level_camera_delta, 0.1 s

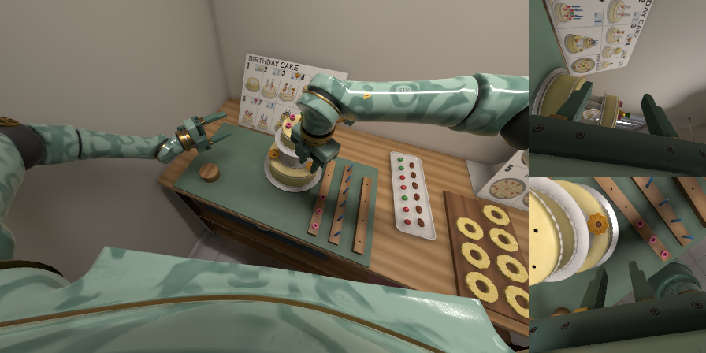R 123 398 295, 10 99 8, 61 1 -79, 32. L -138 418 477, 85 -1 53, -1 -100 0, 72. Base. Camera 613, 0 84 54, 100 0 0

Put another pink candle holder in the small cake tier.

R524544475497500503500 L500500500 B500500500
